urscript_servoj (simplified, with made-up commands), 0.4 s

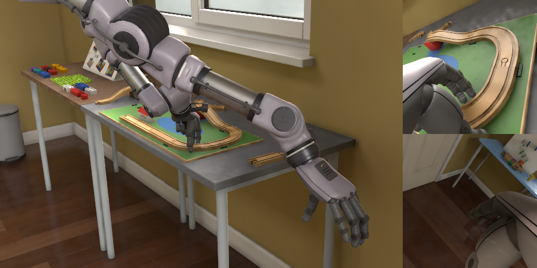R joints 47 -21 17 141 34 -142, 619 74 824, 0 0 -100, 100 0 0, 96, tips 15 -12 123, 26 105 124, 5 106 125, -16 106 122, -40 102 103. L joints -53 -2 102 -36 -72 137, -12 366 766, 2 2 -100, 49 -87 -1, 49, tips 15 -14 124, 23 -78 125, 5 -78 125, -12 -42 56, -28 -40 51. Torso joints 566. Base. Camera 1027 -751 1332, -63 70 -33, 75 66 -4
right: servoj([0.8200, -0.3668, 0.2947, 2.4573, 0.5926, -2.4802])
right: rq_move(0)
right: set_thumb([0.015, -0.012, 0.123])
right: set_index([0.026, 0.105, 0.124])
right: set_middle([0.005, 0.106, 0.125])
right: set_ring([-0.016, 0.106, 0.122])
right: set_little([-0.040, 0.102, 0.103])
left: servoj([-0.9198, -0.0332, 1.7864, -0.6293, -1.2642, 2.3921])
left: rq_move(126)
left: set_thumb([0.015, -0.014, 0.124])
left: set_index([0.023, -0.078, 0.125])
left: set_middle([0.005, -0.078, 0.125])
left: set_ring([-0.012, -0.042, 0.056])
left: set_little([-0.028, -0.040, 0.051])
set_torso([0.566])
set_base([0.000, 0.000, 0.0000])

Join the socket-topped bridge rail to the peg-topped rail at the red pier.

left: servoj([-1.0064, -0.0477, 1.9867, -0.6226, -1.3529, 2.3163])
left: rq_move(101)
left: set_thumb([0.015, -0.010, 0.124])
left: set_index([0.024, -0.083, 0.126])
left: set_middle([0.005, -0.084, 0.125])
left: set_ring([-0.011, -0.040, 0.066])
left: set_little([-0.027, -0.037, 0.058])
